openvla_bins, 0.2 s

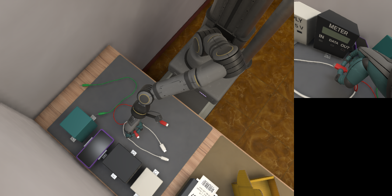R -49 152 1112, 17 53 83, -83 53 -17, 3, tips 15 27 90, 15 48 91, 5 38 52. Base. Camera 1158, 1 -30 -96

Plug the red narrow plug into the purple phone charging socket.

118 123 128 123 142 168 0 128 128 128 128 128 128 128 128 128 128 128 128
